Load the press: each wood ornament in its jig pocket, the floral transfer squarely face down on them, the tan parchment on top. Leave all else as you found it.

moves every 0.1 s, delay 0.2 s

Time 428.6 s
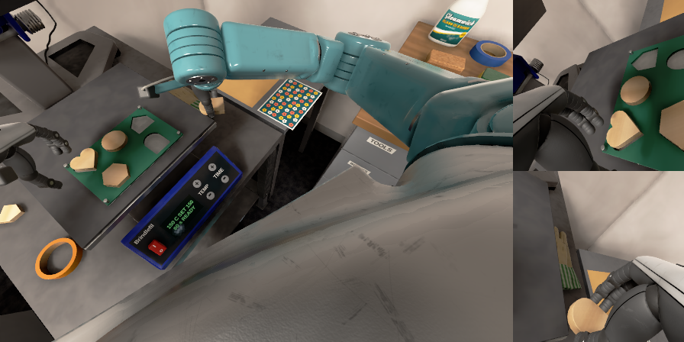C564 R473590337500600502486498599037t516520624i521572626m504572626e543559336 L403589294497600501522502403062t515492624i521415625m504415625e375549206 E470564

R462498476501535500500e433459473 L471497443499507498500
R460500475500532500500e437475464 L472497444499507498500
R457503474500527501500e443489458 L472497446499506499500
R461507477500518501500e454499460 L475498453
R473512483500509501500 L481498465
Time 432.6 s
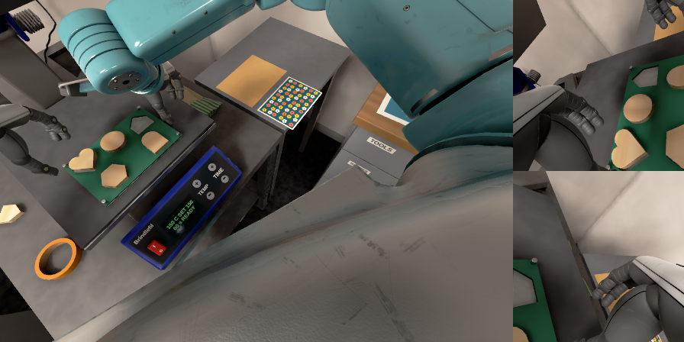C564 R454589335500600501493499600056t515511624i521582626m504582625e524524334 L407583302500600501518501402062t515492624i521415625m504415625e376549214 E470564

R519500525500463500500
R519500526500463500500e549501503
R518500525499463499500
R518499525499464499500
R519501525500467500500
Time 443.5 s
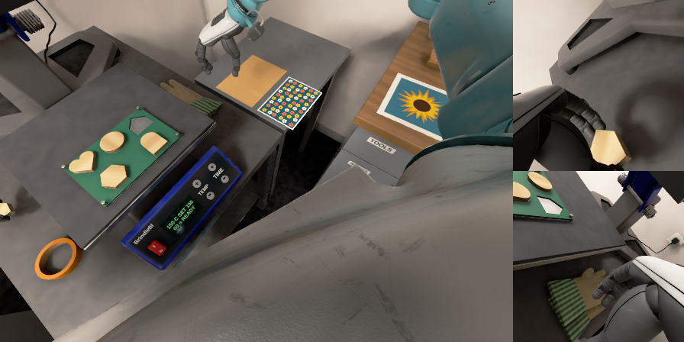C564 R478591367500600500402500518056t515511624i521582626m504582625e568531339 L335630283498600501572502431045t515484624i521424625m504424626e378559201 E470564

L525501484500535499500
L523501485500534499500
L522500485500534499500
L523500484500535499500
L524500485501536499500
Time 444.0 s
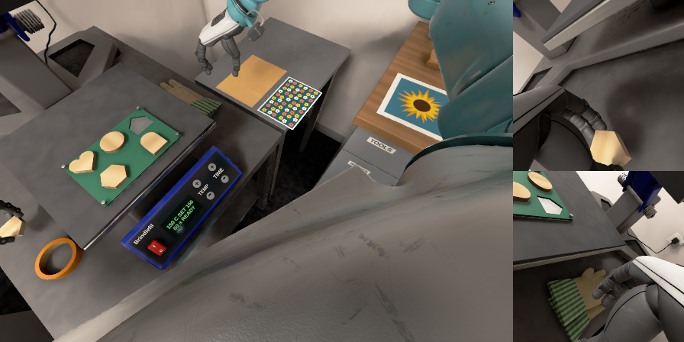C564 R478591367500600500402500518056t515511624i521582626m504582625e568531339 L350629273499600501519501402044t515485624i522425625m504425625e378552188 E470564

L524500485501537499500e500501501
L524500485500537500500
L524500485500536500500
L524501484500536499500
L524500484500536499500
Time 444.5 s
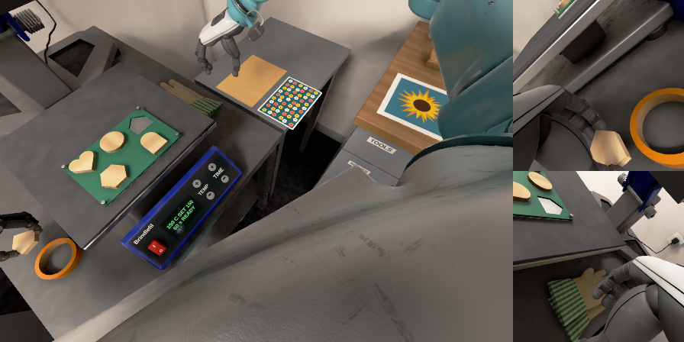C564 R478591367500600500402500518056t515511624i521582626m504582625e568531339 L363629265500600502453502411044t515485624i522425625m504425625e378552187 E470564

L524500484499536500500
L524500484499537500500
L524500484500536500500
L524500485500536500500
L524500485499536500500e499501510
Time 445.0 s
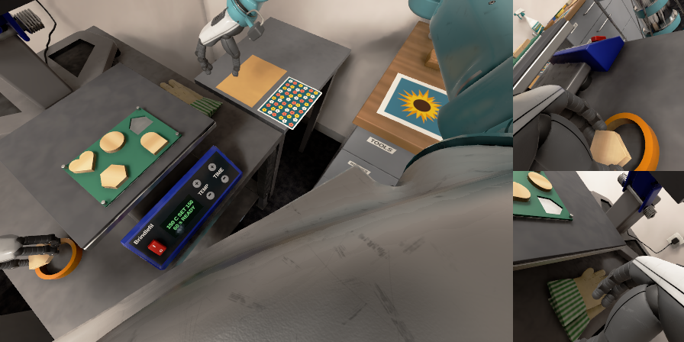C564 R478591367500600500402500518056t515511624i521582626m504582625e568531339 L376629256502600501408502461044t515485624i522425625m504425625e378555190 E470564

L524500485499536500500e499500510
L524500484500536500500
L524500484500536499500
L525500484499535500500
L526500484499535500500
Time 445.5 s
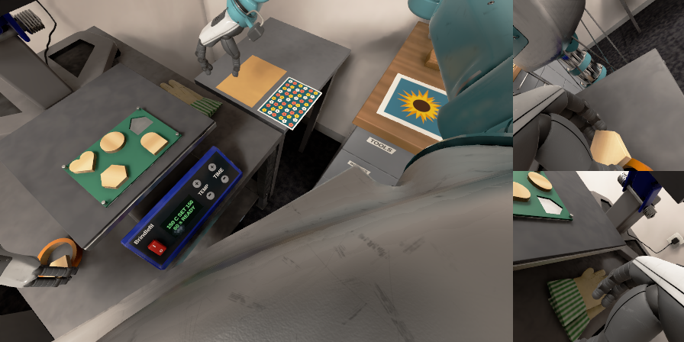C564 R478591368500600500402500518056t515511624i521582626m504582625e568531339 L389629248502600500404501528044t515485624i522425625m504425625e378556195 E470564

L530501481500533500500
L533503478500530499500
L526511482499521499500
L515518490499511500500
L506518496500504500500
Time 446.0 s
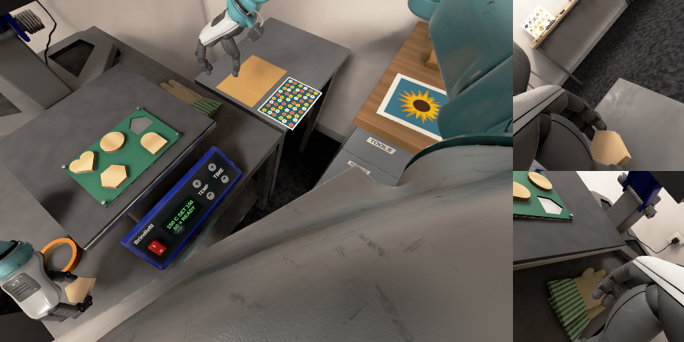C564 R478591368500600500402500518056t515511624i521582626m504582625e568531339 L405630238501600499439502580044t515485624i522426625m504425625e378559197 E470564

L502513499t499489499i499505499m501505499
L500508500t500496500i499502500m500502500
L500505500t500501500i500499500m500499500
Lm500499500
Lt500501500i500498500m500498500
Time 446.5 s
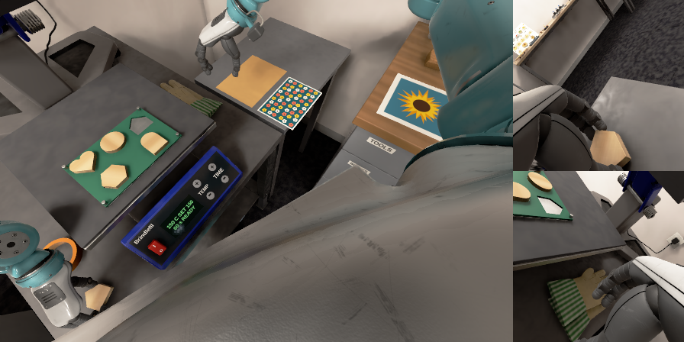C564 R478591368500600500402500518056t515511624i521582626m504582625e568531339 L409637235501600498448502585045t514485624i522425625m504425625e380563198 E470564

Lt500502500i500498500m500498500
Lt500504500i500495500m500495500
Lt500506500i500492500m500492500
Lt500503500i499494500m501494500
L500497500
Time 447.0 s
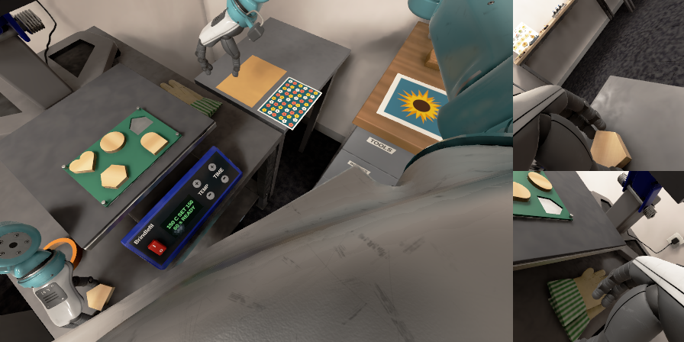C564 R478591368500600500402500518056t515511624i521582626m504582625e568531339 L409638235501600498448502585051t515488624i522422625m503422625e380564198 E470564

L500492500
L500486500500498500500t501502500i500497500m500498500
L500482500500495500500
L500485500500484500500i500498500m500498500
L500490500500472500500
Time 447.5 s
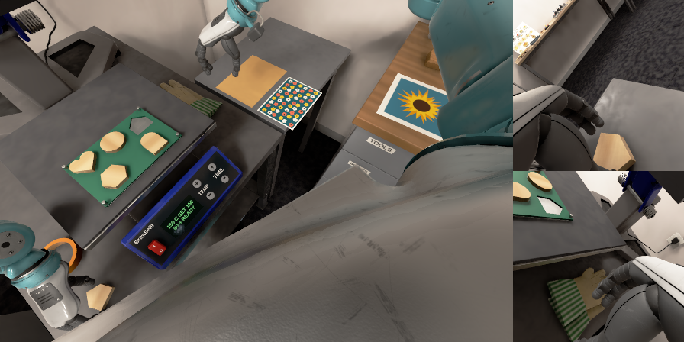C564 R478591368500600500402500518056t515511624i521582626m504582625e568531339 L409635235501600498447502585061t515491624i521415625m504416625e379562197 E470564

L500494500500465500500
L500495500500463500500
L500495500500462500500
L500494500500462499500
L500494500500462499500
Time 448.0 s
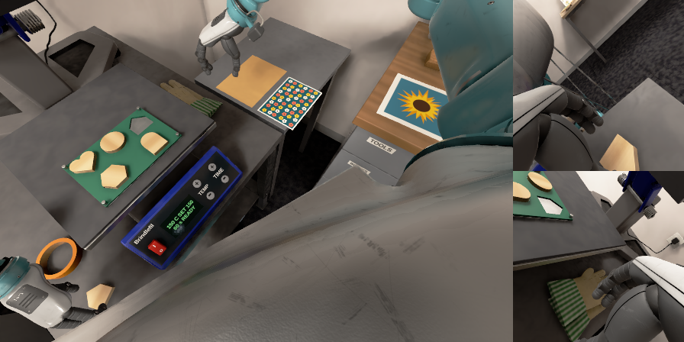C564 R478591368500600500402500518056t515511624i521582626m504582625e568531339 L409629235501600499412502548064t515493624i521414625m504414625e379555187 E470564

L500495500500463500500
L500495501500463500500
L501495501501464500500
L502495501501471500500
L502495501500480500500
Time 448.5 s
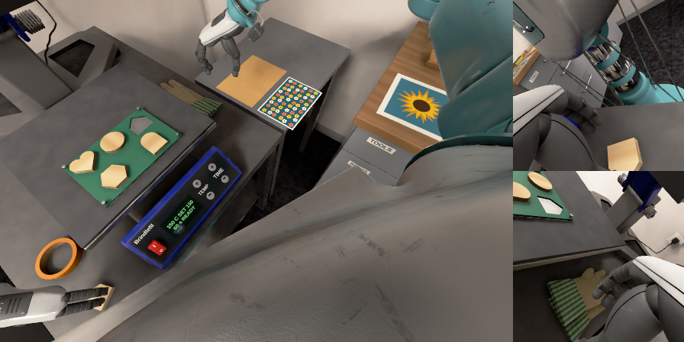C564 R478591368500600500402500518056t515511624i521582626m504582625e568531339 L409626235502600499402502479064t515493624i521414625m504414625e381542174 E470564

L502497502500489500500
hold
hold
hold
L500508500
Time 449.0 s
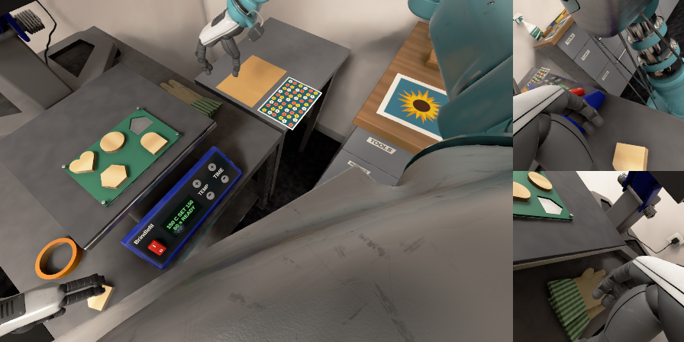C564 R478591368500600500402500518056t515511624i521582626m504582625e568531339 L410624236502600500415502448064t515493624i521414625m504414625e383535169 E470564

L500515500
L500520500
L499521500501501500500
L500520500
L500516500t500497500i500503500m500503500
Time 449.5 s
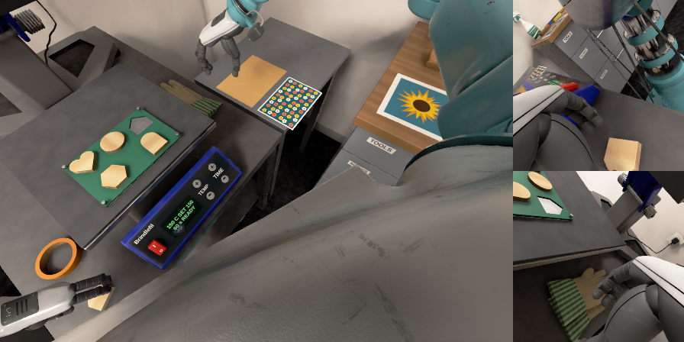C564 R478591368500600500402500518056t515511624i521582626m504582625e568531339 L410631236502600501414502448064t515493624i521414625m504414625e382538170 E470564

L500512500t500494500i500505500m500505500
L500508500i500505500m500505500
L500505500t500495500i500505500m500505500
L500503500t500496500i500505500m500505500
Lt500496500i500505500m500505500
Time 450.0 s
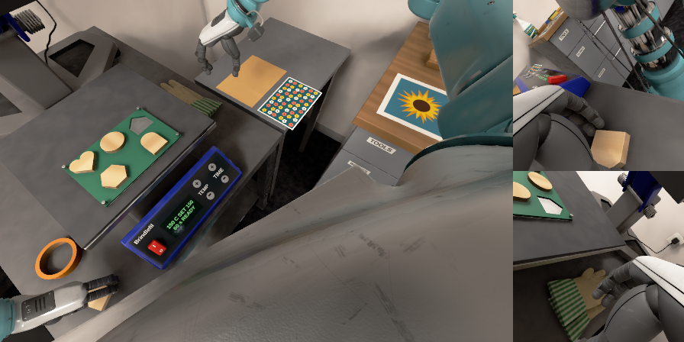C564 R478591368500600500402500518056t515511624i521582626m504582625e568531339 L410638236502600501414502449055t515488624i521418625m504418625e381544173 E470564

Lt500496500i500505500m500505500
Lt500501500i500505500m500505500
Lt500498500i500501500m500501500
L500500500t500493499i500503499m500501499
L500496500t500487499i500504499m500502499
L500491500t500487499i500506499m500503499
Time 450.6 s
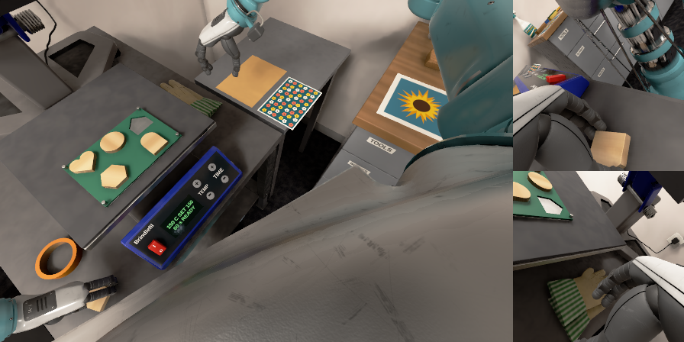C564 R478591368500600500402500518056t515511624i521582626m504582625e568531339 L410638236502600501414502449048t516487624i521424625m504424626e381544173 E470564

L500483500t500487499i500507499m500506499
L500474500i499508499
L501460501
L501447502500502500500e507474485
L502441507500504500500
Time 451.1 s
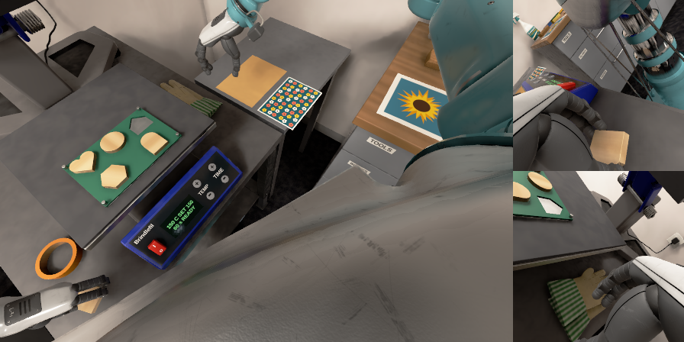C564 R478591368500600500402500518056t515511624i521582626m504582625e568531339 L410629236502600501414502449045t515484625i521425625m504424625e382539171 E470564

L503441515500505500500
L505447526499506500500
L508453537500506499500
L510464548500507499500
L511475555500507500500
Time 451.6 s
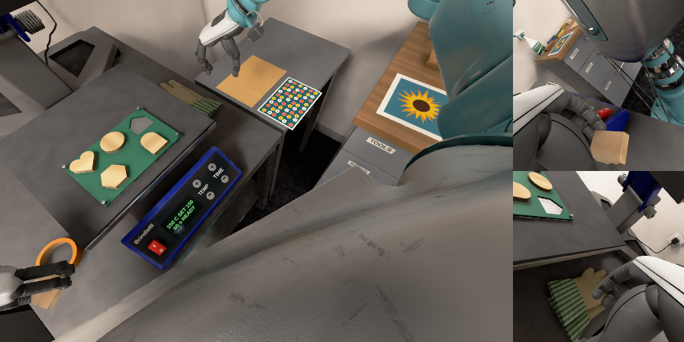C564 R478591368500600500402500518056t515511624i521582626m504582625e568531340 L411599245501600501410502456045t515484625i521425625m503424625e384531167 E470564

L513485559500507500500
L514493561500506500500
L514497562500506500500
L514499561501506500500e507515571
L514500561501507500500e512508567
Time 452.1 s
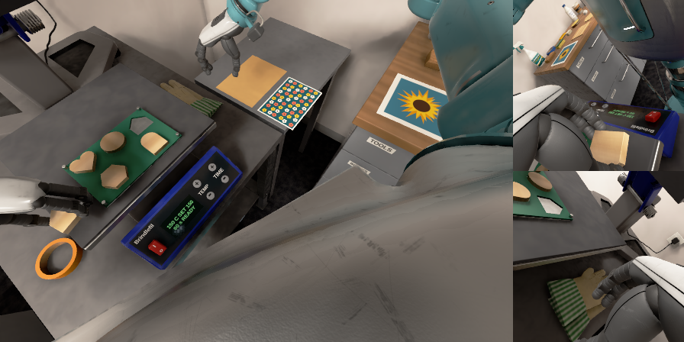C564 R478591368500600500402500518056t515511624i521582626m504582625e568531339 L418589275502600500405502468045t515484625i521425625m503424625e376551199 E470564

L514501561501507500500e518504566
L514501561501506500500
L514500561501505501500
L513503560501504501500
L512506555501503500500
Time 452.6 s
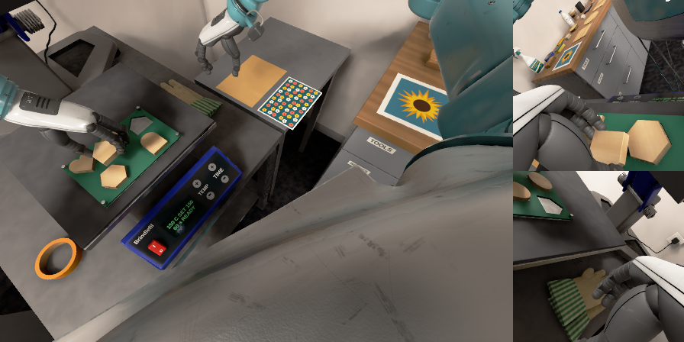C564 R478591367500600500402500518056t515511624i521582626m504582625e568531339 L425589308503600500402502479045t515484625i521426625m503424625e384555236 E470564

L508512540
L504515524
L501510511
L500504503501500501500
hold
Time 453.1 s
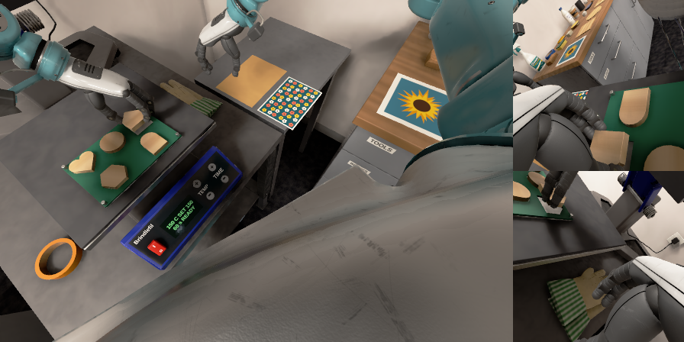C564 R478591367500600500402500518056t515511624i521582626m504582625e568531339 L430593330503600500401502483045t515484625i521426625m503424625e400553259 E470564

hold
L499502500501501500500
L499504501501502500500
L499506501500502500500
L500507500
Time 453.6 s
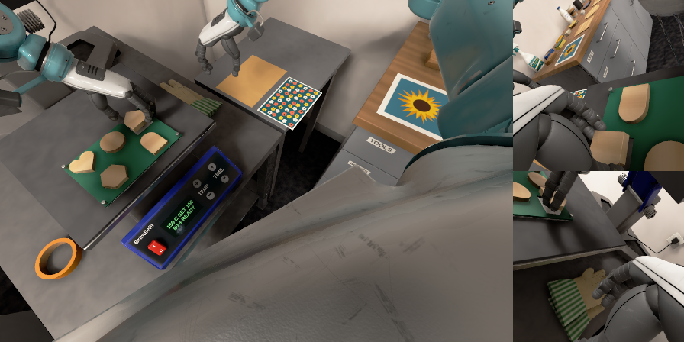C564 R478591367500600500402500518056t515511624i521582626m504582625e568531339 L430594330502600501401502484045t515484625i521426625m503424625e401553260 E470564

L500506500
L500504500
L501502501
hold
L500502501
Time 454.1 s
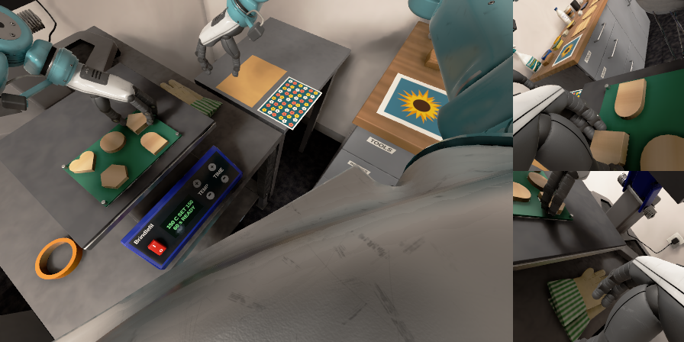C564 R478591368500600500402500518056t515511624i521582626m504582625e568531340 L430597330502600501401502486045t515484625i521426625m503424625e402554260 E470564

L498502500t500491498i499505499m501504499
L498502499t500497500i500502500m500501500
L499502498t500501500i500499500m500499500
L501502498t500502500i500499500m500499500
L502502499t500502500i500498500m500498500
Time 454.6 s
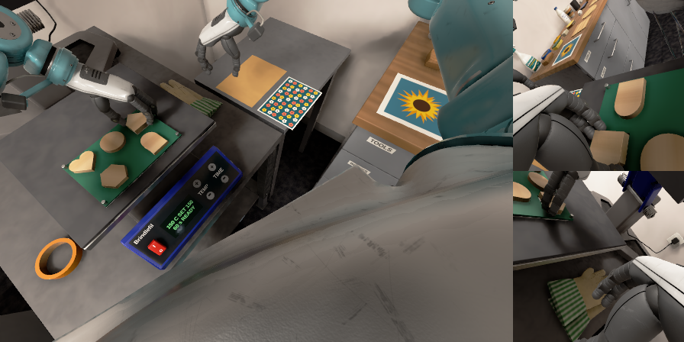C564 R478591367500600500402500518056t515511624i521582626m504582625e568531339 L429597330501600501401501486046t515485624i521425625m503423626e402554260 E470564

L501502500t501502500i500498500m500498500
L499502501t501505500i500493500m500494500
Lt500505500
L500501500t500506500
L500497500t499505500m501499500
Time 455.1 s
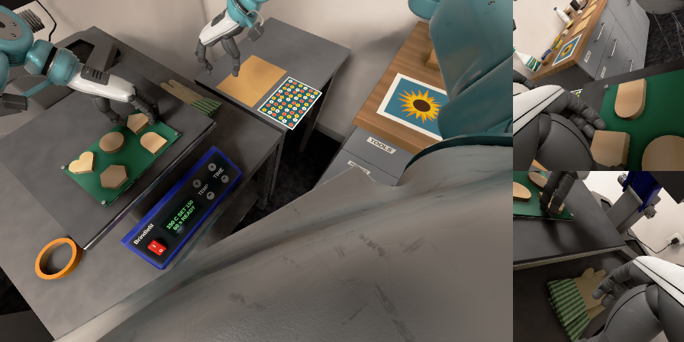C564 R478591368500600500402500518056t515511624i521582626m504582625e568531339 L430597330501600501401501486054t516488624i521420625m503419626e402554260 E470564

L499492499t499505500i500498500m501498500
L497484495t500502500i500497500m501497500
L493480488500498500500e484492488
L482484472500492500500t500499500
L473492457500485500500
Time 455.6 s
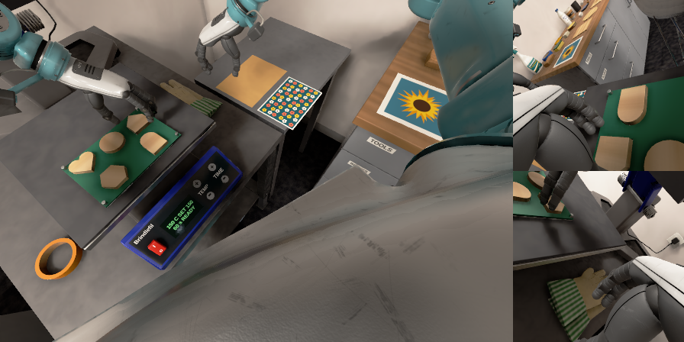C564 R478591367500600500402500518056t515511624i521582626m504582625e568531339 L429592329502600501401502485064t515494624i521415625m504414626e401553260 E470564

L469497451500477500500
L470498452499471499500
L472499453499469499500
L473499453499469500500e479491427
L473499453500468500500
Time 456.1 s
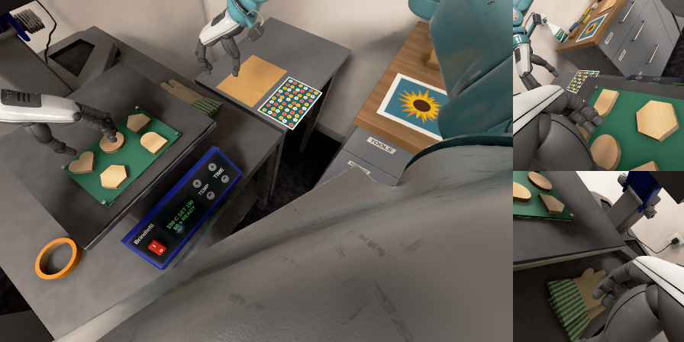C564 R478591367500600500402500518056t515511624i521582626m504582625e568531339 L415588306501600501414501448064t515493624i521414625m504414626e382555232 E470564

L472499453500468499500
L472499454499468499500
L472498454499468500500
L471498454499468500500
L471499453499469500500
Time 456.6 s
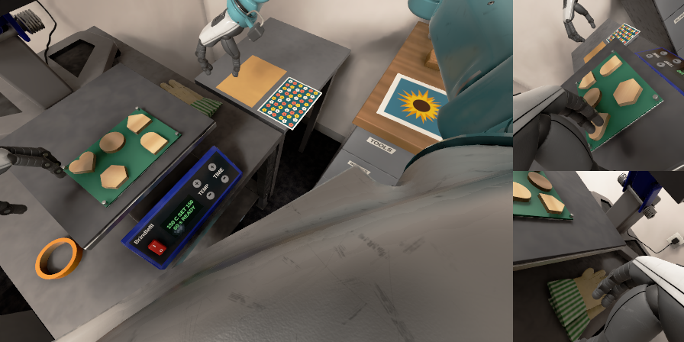C564 R478591368500600500402500518056t515511624i521582626m504582625e568531339 L400588281500600501459501409064t515493624i521414625m504414626e376547192 E470564

L470499452499474499500
L470499452499480499500e529463454
L475499460500488500500
L483499472500495500500
L490500486
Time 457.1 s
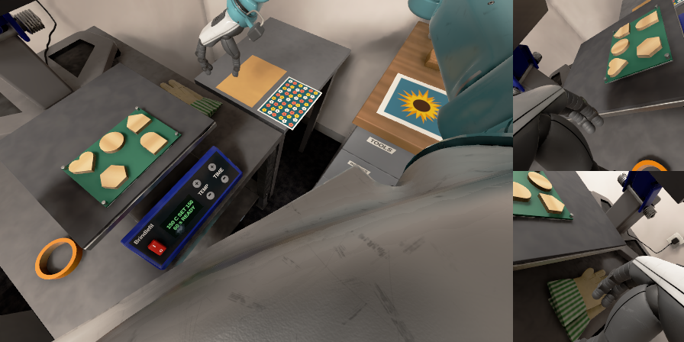C564 R478591368500600500402500518056t515511624i521582626m504582625e568531339 L384587255500600501505501400064t515493624i521414625m504414626e387526162 E470564

L496500496
hold
L500500500
B500499502
B502493511
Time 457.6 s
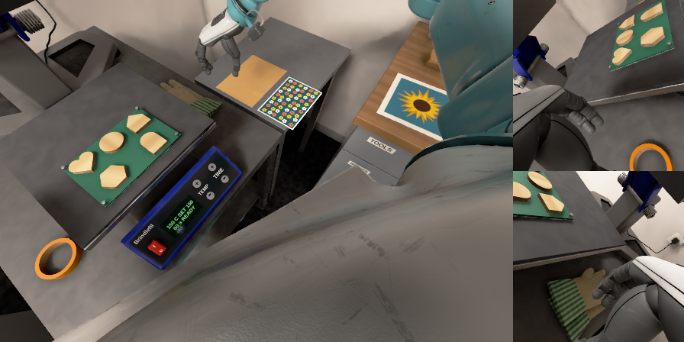C564 R478591367500600500402500518056t515511624i521582626m504582625e568531339 L381587250500600501507501400064t515493624i521414625m504414626e393522156 E470564

B505484528
B508476541
B509474544
B507480534
B504491516
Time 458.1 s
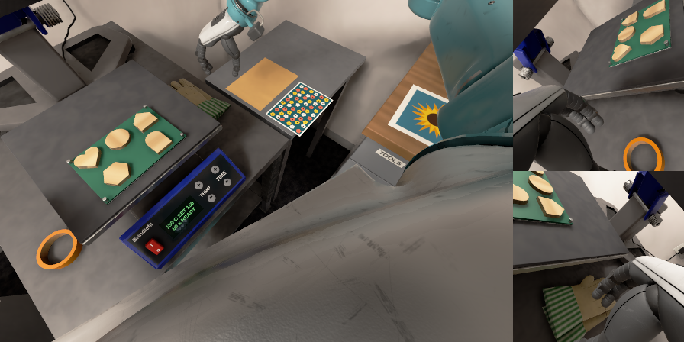C564 R478591367500600500402500518056t515511624i521582626m504582625e569531337 L381587250500600501507501400064t515493624i521414625m504414626e390522157 E470564

hold
hold
hold
hold
hold
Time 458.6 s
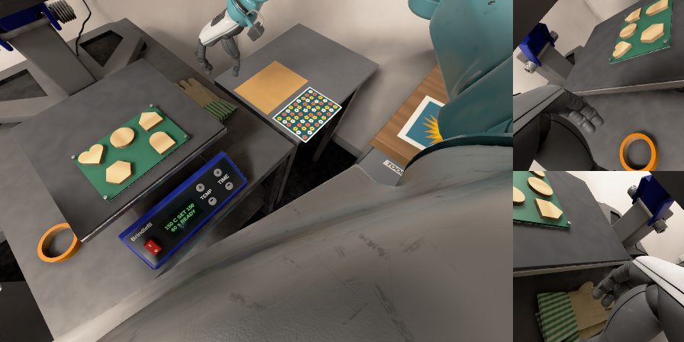C564 R478591368500600500402500518056t515511624i521582626m504582625e568531340 L381587250500600501507501400064t515493624i521414625m504414626e393522157 E470564

hold
hold
Rt500498500i499503500m500496499
Rt500491501i498511501m501480490
Rt500483500i496517499m501466472
Rt500481499i495516499m502468457
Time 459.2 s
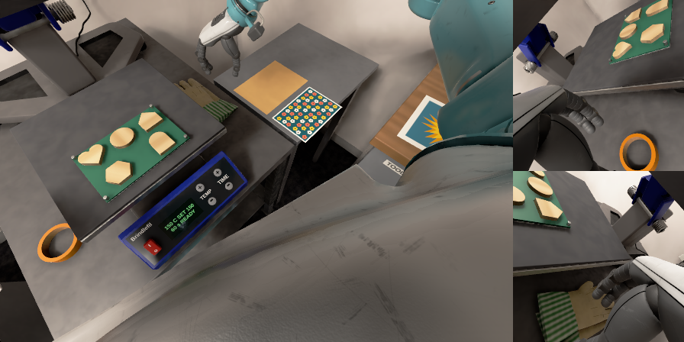C564 R478591367500600500402500518056t515511624i521583626m504581625e568531339 L381587250500600501507501400064t515493624i521414625m504414626e392522157 E470564

Rt500485498i496513497m501482465
Rm500495478
Rm501498493
Rm500500495
hold
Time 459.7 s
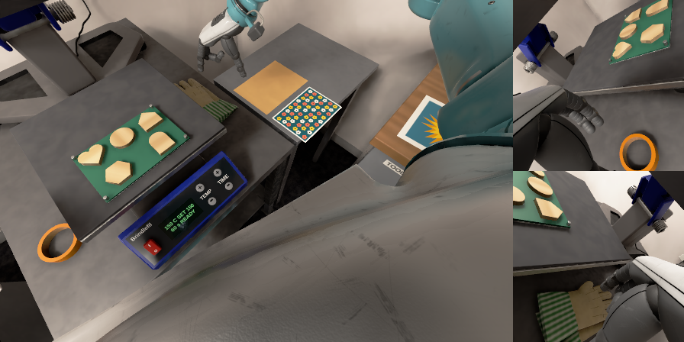C564 R478591367500600500402500518070t515489623i516605624m506544579e568531339 L381587250500600501507501400064t515493624i521414625m504414626e392522157 E470564

hold
hold
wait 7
R508507500503497497500t500508501i500490502
R518515500506494494500t500514501i500484502
R531523500510491491500t500515501i500483501
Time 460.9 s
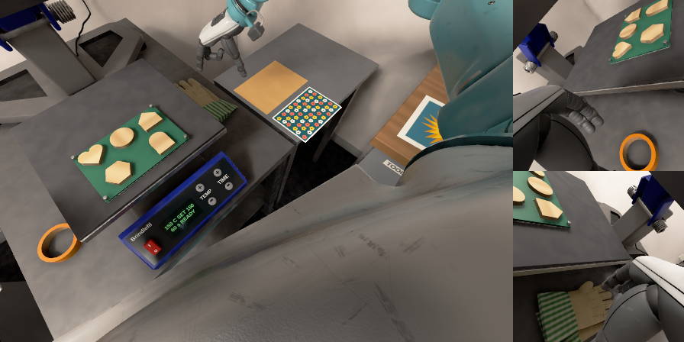C564 R478591368500600501402500518071t515488623i515605624m506544574e568531339 L381587250500600501507501400064t515493624i521414625m504414626e392522157 E470564

R542529499513488488500t500513500i500488500
R549531497514485486500t500512500i500488500
R552529495515483485500t500514500i500487500e526501491
R553526494516483484500t500513500i500488500
R553524494516482483500t500510500i500488500
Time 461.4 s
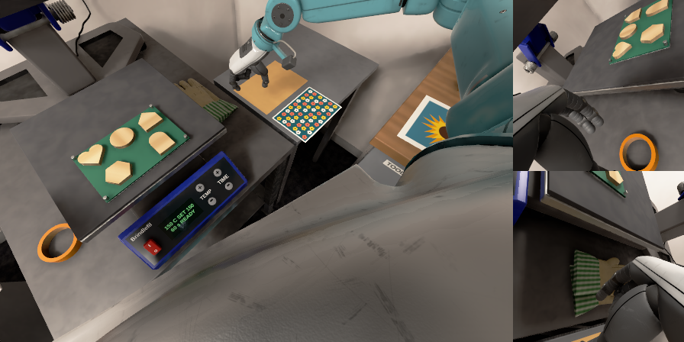C564 R500605368518595525402519498039t515509624i515582625m506544574e578533337 L381587250500600501507501400064t515493624i521414625m504414626e392522157 E470564

R553523493515482483500t500509500i500488500
R554521492516481482500t500509500i500495500
R553519490516479481500t500508500i499495500
R552518490516478481500t500502499i500495499
R550516489517477480500t500501500i500498500
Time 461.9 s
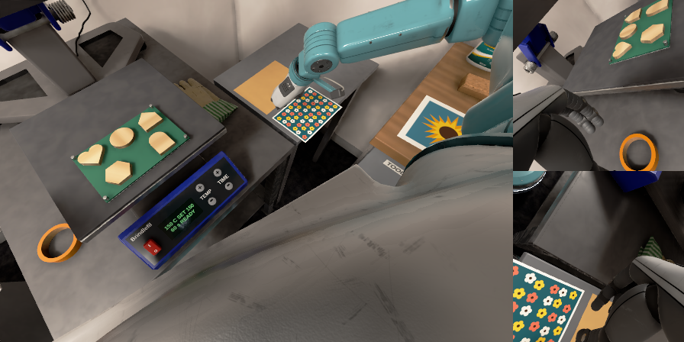C564 R529617365530574560418552476015t515525625i516567626m506544574e594535329 L381587250500600501507501400064t515493624i521414625m504414626e392522156 E470564

R547515488518476479500t500501500i500498500e527513474
R541514488518474479500t500506499i500495499m500500499e526512473
R537512488518472478500t501500500i499500500m501500500
R529510487518471478500t500501500
R522512487518472479500m500500501
